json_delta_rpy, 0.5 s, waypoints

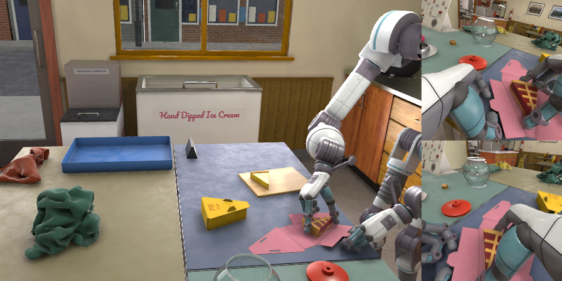R 731 154 26, 3 45 -89, 100 -6 0, 72, tips 22 -7 152, 22 115 157, 9 56 78. L 694 237 4, 24 -62 -75, -93 -36 0, 20, tips 24 -30 133, 26 -87 136, 9 -54 93. Base. Camera 1598 901 722, -48 -80 -36, -86 50 3

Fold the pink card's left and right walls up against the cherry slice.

{"right": {"position": {"x": 0.2, "y": 0.2, "z": -2.7}, "rotation": {"roll": 0.1, "pitch": 0.0, "yaw": -0.1}, "grip": 0.48, "thumb": {"thumb_x": 0.6, "thumb_y": 11.8, "thumb_z": 1.7}, "index": {"index_x": 0.0, "index_y": -2.3, "index_z": -0.1}, "middle": {"middle_x": 0.0, "middle_y": -0.6, "middle_z": 0.6}}, "left": {"position": {"x": 0.0, "y": 0.2, "z": 0.7}, "thumb": {"thumb_x": 0.0, "thumb_y": 0.3, "thumb_z": 0.1}, "index": {"index_x": 0.0, "index_y": -0.1, "index_z": -0.1}, "middle": {"middle_x": 0.0, "middle_y": -0.1, "middle_z": -0.7}}, "base": {"forward": -0.1, "left": 0.0, "turn_left": 0.0}}
